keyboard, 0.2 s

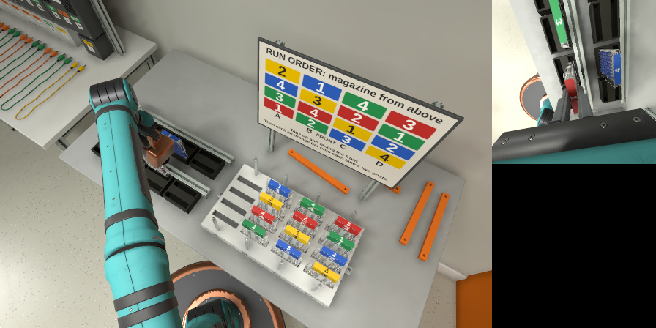R -310 724 440, 0 100 0, 54 0 84, 13. Base. Camera 905, -3 88 48, 100 3 0

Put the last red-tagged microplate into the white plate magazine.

> d35 r6 s25 x13
